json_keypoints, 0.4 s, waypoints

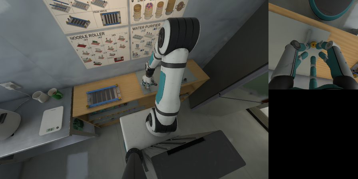R 451 -105 877, 0 0 -100, 59 81 0, 35, tips 0 -26 146, 24 -8 146, 15 21 146, -15 20 147, -24 -8 147. Base. Camera 6 166 1631, 49 -15 -86, -30 -96 0
{"arm": {"points": [451.4, -105.2, 996.6, 434.8, -127.6, 876.6, 467.4, -82.9, 876.5], "thumb": [0.0, -25.9, 146.5], "index": [23.9, -8.2, 146.2], "middle": [15.2, 20.9, 146.5], "ring": [-15.0, 20.2, 146.8], "little": [-23.9, -7.7, 146.6]}, "base": [0.0, 0.0, 0.000]}

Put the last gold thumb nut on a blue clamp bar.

{"arm": {"points": [451.6, -104.5, 942.6, 435.4, -127.8, 822.7, 466.5, -81.3, 822.5], "thumb": [0.0, -26.1, 147.1], "index": [23.8, -8.3, 146.2], "middle": [15.3, 21.2, 146.6], "ring": [-15.0, 20.1, 146.8], "little": [-23.8, -7.7, 146.7]}, "base": [0.0, -0.1, 0.000]}
